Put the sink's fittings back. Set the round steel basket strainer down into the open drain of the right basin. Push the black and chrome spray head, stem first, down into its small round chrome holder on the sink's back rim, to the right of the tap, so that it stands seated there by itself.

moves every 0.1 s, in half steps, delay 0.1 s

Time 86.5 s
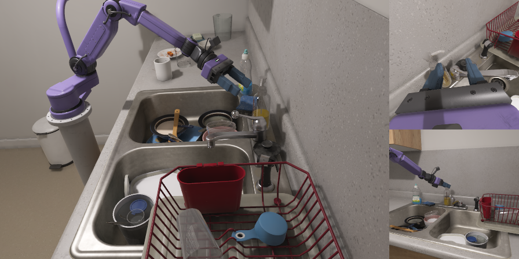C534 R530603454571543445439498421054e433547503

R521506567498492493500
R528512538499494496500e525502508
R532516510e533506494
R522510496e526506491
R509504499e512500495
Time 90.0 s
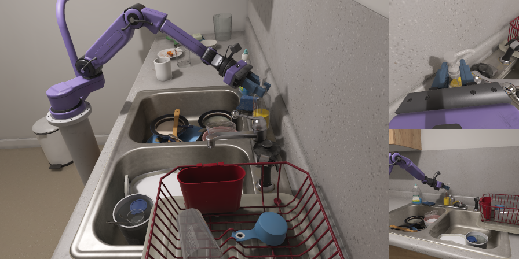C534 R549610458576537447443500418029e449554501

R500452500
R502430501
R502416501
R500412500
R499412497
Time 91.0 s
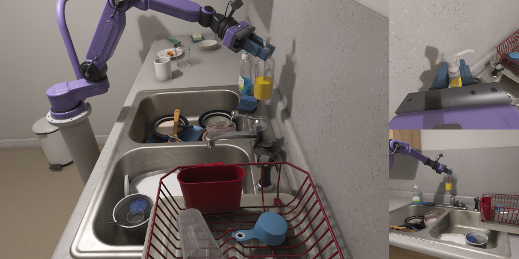C534 R549576450576539447443500418029e441539494

R504500401
R503504403
R502502400
R503506403
R502512413
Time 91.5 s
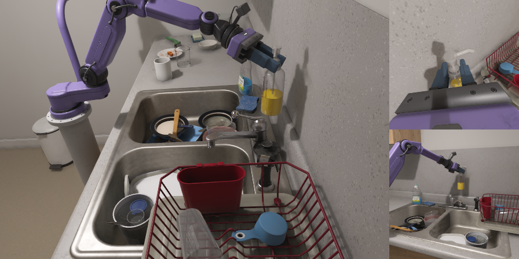C534 R550575424576539447443500418029e444541477

R499518422
R498520439
R500518454
R501510477
R499504489
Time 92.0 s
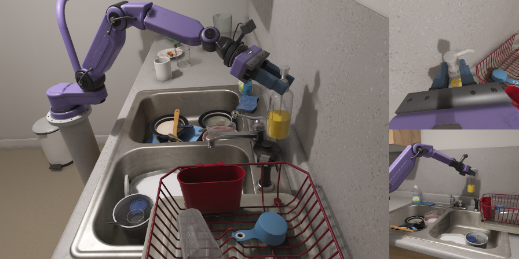C534 R550580404576538448443500418029e447545463

R500500500
hold
hold
hold
R500508500
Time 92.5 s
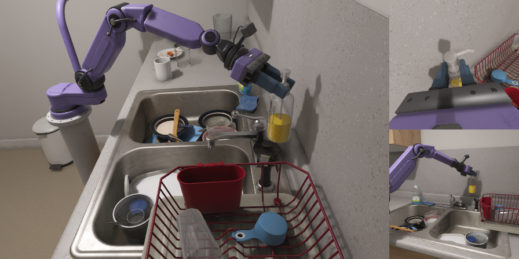C534 R550580403576538447443500418029e447545462

R500522500
R501544498
R501562498
R500574500
R500580500
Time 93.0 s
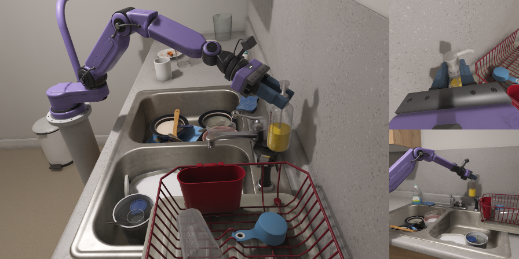C534 R550589403576538447443500418029e450550465

R497576497
R497568497
R498556499
R498546499
R498532499
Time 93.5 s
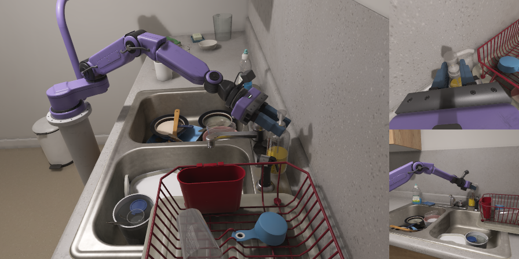C534 R550609403576538447443500418029e453568469

R500518500
R500508500
hold
R500510500
hold
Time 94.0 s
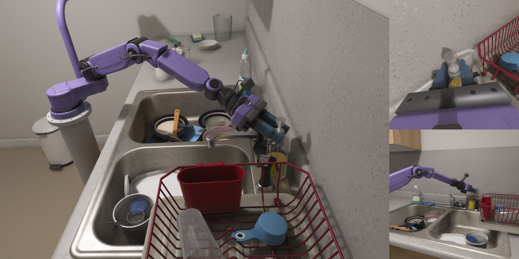C534 R550613403576538447443500418029e453572469

hold
R498506499
R494502500
R489502501
R487502502
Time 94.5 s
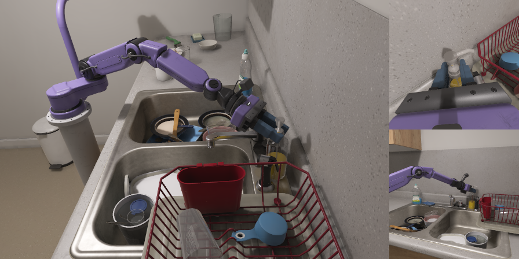C534 R549613403576538447443500418029e452572470

R491506501
R496508501
hold
hold
R500500500500500500500
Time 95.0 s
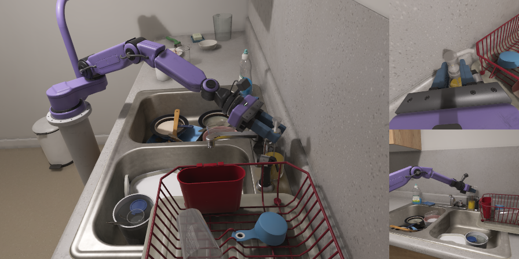C534 R547613403576537447443500418029e451572470

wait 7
R500500500500500500523
hold
hold
hold
hold
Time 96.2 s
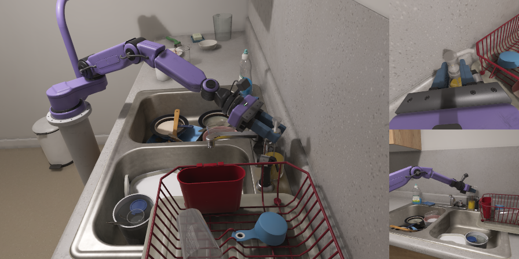C534 R547613403576537447443500418029e451572470

hold
hold
hold
hold
R492500506
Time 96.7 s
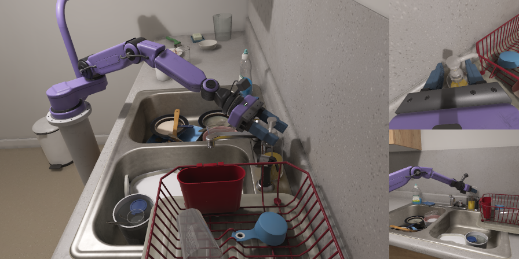C534 R547613403576537447443500418052e451572470

R479496512501500503500
R465484525
R449470535
R440460544
R439456542
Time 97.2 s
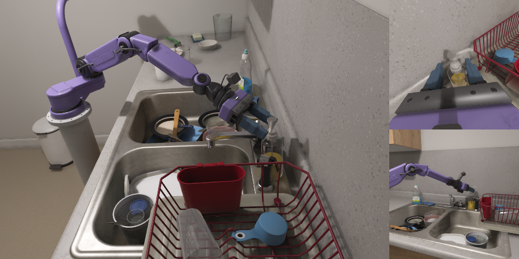C534 R540609408576538448443500418052e444567476

R457468531
R479484514
R489490507
R491490508
R491492508
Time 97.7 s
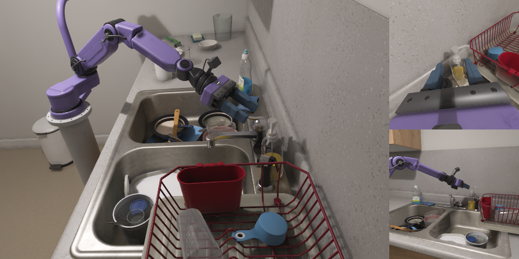C534 R530602415576538448443500418052e435560483

R490492505
R489492507
R489492507
R489492507
R489492507
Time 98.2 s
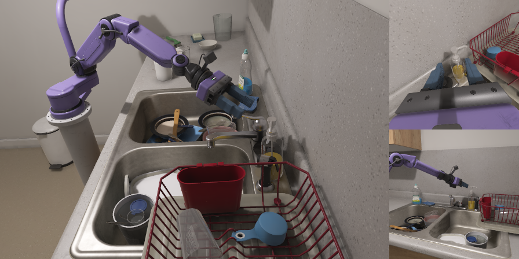C534 R527599417576539448443500418052e432556485

R489492507
R489492507
R482486511
R475480520
R478482516
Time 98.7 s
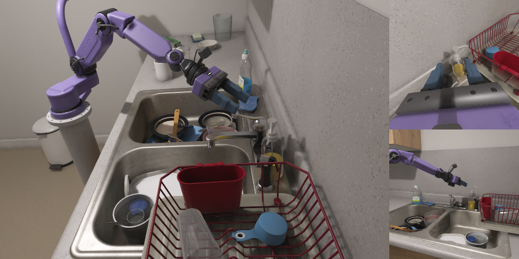C534 R524597419576540448444500417052e429552486

R489492509e495478509
Re503488503
hold
hold
hold
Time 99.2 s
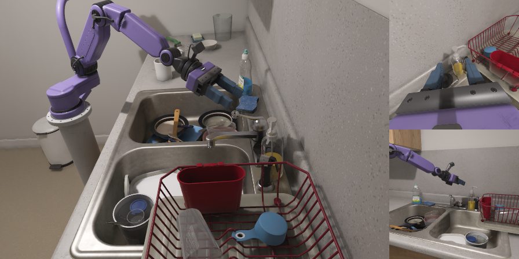C534 R521594421576538448443500418052e427547488

hold
hold
hold
hold
hold
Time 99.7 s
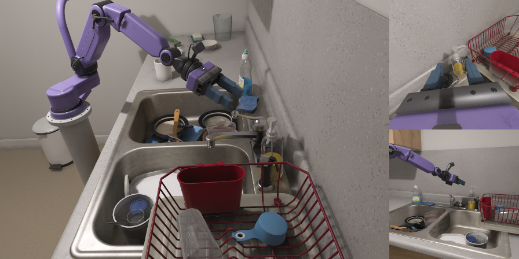C534 R521594421576538448443500418052e427547488

hold
hold
hold
hold
hold
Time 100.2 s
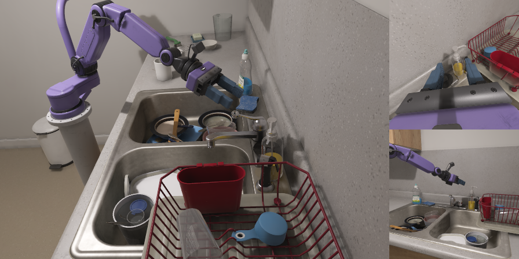C534 R521594421576538448443500418052e427547488

hold
hold
hold
hold
hold
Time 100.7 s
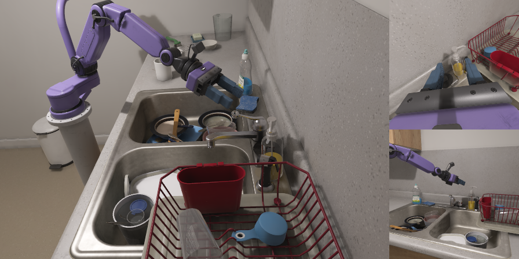C534 R521594421576538448443500418052e427547488

hold
hold
hold
hold
hold
